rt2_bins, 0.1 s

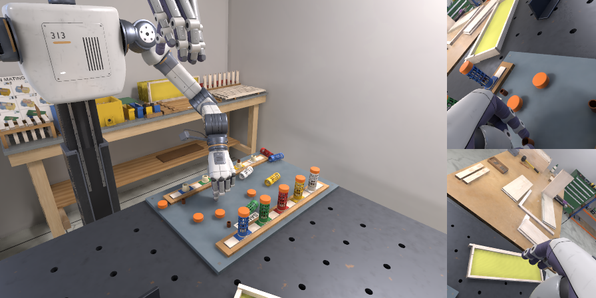R 634 30 1337, 0 0 -100, 100 0 0, 96, tips 15 -12 123, 21 106 124, 4 106 125, -13 107 122, -28 104 102. L 506 213 896, 0 0 -100, -86 50 0, 0, tips 15 -35 124, 16 -57 126, 7 -43 73, -10 -40 65, -22 -39 59. Base. Camera 1039 -214 1378, -69 59 -43, 65 76 1

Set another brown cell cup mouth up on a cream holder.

0 128 128 128 128 128 128 0 128 128 128 128 128 128 128 128 128 128 128 128 128 128 128 113 133 134 129 128 122 255 128 128 128 128 128 128 128 128 128 128 128 128 128 127 128 128 128 128
